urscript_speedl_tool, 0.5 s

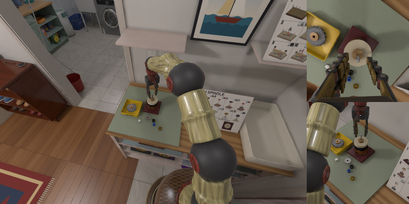R -5 743 640, 1 100 0, 93 -1 36, 42. Camera 1769, 0 80 60, 100 0 0

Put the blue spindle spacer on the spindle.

speedl(in_tool([-0.163, -0.049, -0.018, 0.00, 0.00, 0.00]), a=5)
rq_move(174)
